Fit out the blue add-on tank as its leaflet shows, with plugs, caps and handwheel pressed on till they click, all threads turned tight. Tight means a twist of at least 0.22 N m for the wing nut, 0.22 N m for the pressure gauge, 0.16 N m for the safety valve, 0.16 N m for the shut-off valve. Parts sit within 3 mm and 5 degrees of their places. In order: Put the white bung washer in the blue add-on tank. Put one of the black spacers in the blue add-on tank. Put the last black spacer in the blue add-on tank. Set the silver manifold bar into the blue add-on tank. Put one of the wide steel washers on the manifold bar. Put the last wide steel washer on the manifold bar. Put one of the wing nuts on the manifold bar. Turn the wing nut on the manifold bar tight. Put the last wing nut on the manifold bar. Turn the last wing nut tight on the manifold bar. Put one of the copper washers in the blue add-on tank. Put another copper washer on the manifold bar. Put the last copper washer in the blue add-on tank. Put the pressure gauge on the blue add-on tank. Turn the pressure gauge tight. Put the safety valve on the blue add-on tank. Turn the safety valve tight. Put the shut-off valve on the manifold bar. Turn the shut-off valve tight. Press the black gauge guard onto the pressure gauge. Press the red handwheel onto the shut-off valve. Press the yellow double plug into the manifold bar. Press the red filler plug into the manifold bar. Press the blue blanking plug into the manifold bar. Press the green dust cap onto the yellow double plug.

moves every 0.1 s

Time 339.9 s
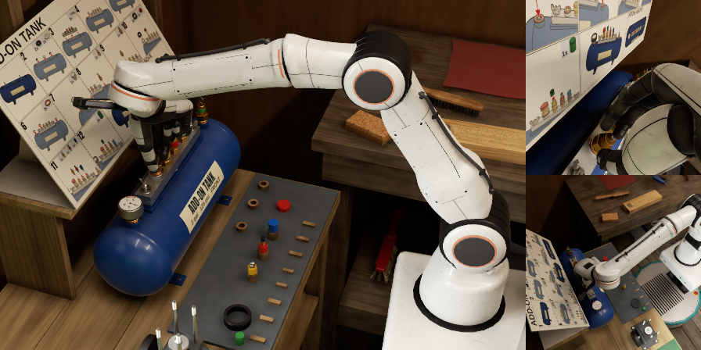C539 R447750572500600499512500599024t520543677i534589678m508588678r486559585l469557577e548664517

Rt502501500i500500501r500496506l501498507
R500499499500497500500i500498500r500497505l501499506
R500499499500493500500t501503500i500498500m500498500r500500507l501499506
R501499499500484500500i500498499m500498499
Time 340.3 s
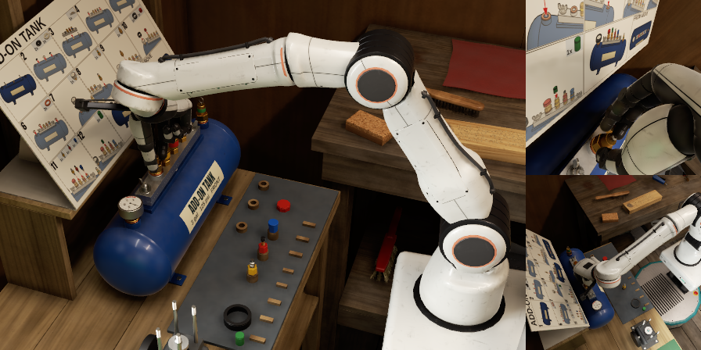C539 R447750572501600499504501600021t521545677i534588678m509587678r486556592l470556584e549663517

R501498499500474501500t501508498i499496499m500496498r500502500l500500499
R502498500500467501500t500506498m500498499r500500496l501500496
R502498500500464501500i500498500m500498500r500500496
R501498499500465501500i500499500r499501496l501501497
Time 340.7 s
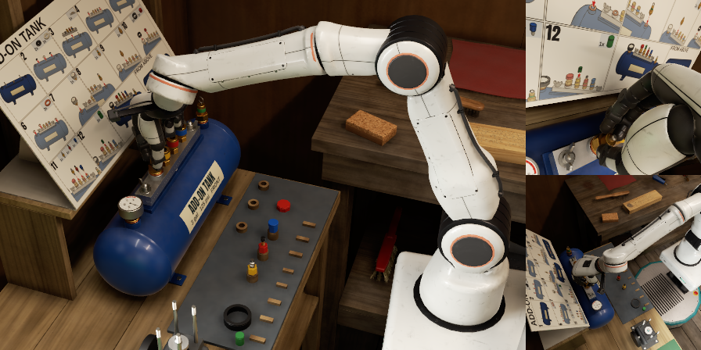C539 R447750572502600499455501589014t523549676i533585678m509584677r486557589l470556581e560657516

R501498499500466501500t499504499r499501497l500501497
R501498499500469502500t500506499i500498499m500498499r500501496l500501497
R500498499499474502500t500507499i500497499m500498499r500501496l500501497
R499498499499477501500t500504499r500501496l501501497
